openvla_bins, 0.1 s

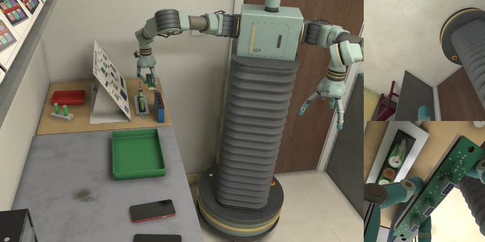R -174 -204 1796, 1 83 56, 98 -11 15, 61, tips 0 -10 146, 45 27 147, -45 27 146. L 526 -25 1303, -3 84 55, -99 -11 11, 142, tips 0 82 147, 71 -41 147, -71 -41 147. Base. Camera 929, 3 -84 -54

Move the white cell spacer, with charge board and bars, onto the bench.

133 135 141 128 128 128 82 128 128 128 128 128 128 128 128 128 128 128 128 128 128 128 255 128 128 128 128 128 128 128 128 128 128 128 128
